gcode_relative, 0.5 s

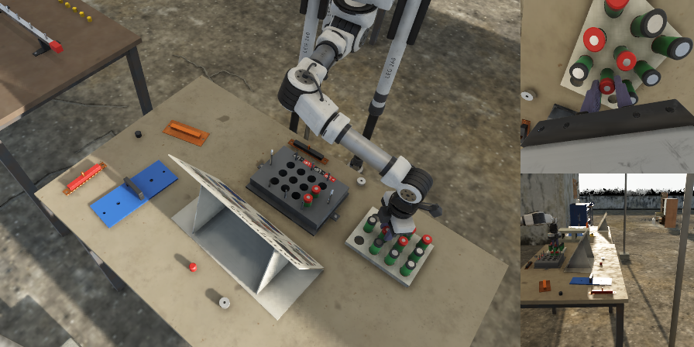R 711 311 861, 0 0 -100, 87 50 0, 26. Base. Camera 1340 180 1839, -54 -22 -81, -42 91 3

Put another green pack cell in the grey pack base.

G91 G1 X-2.9 Y-6.5 Z45.5 A0.0 B0.0 C0.0 S0.0
